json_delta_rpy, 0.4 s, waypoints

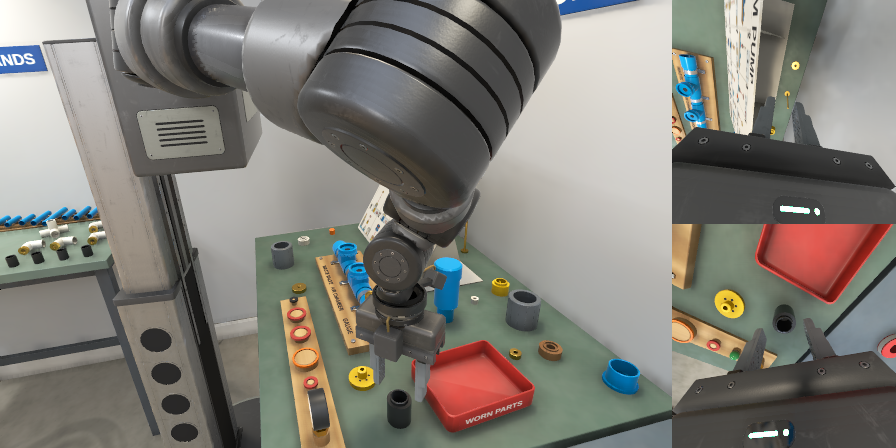R 327 -371 73, 0 0 -100, 77 -63 0, 53. L 603 219 311, 0 -1 -100, 100 10 0, 26. Base. Camera 216 -767 491, 8 92 -38, 99 -11 -6

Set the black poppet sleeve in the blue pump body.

{"right": {"position": {"x": -0.8, "y": -0.9, "z": -31.7}, "rotation": {"roll": 0.1, "pitch": 0.0, "yaw": 0.1}}, "left": {"position": {"x": 16.6, "y": -33.6, "z": -43.7}, "rotation": {"roll": 0.5, "pitch": -0.2, "yaw": 0.0}}}
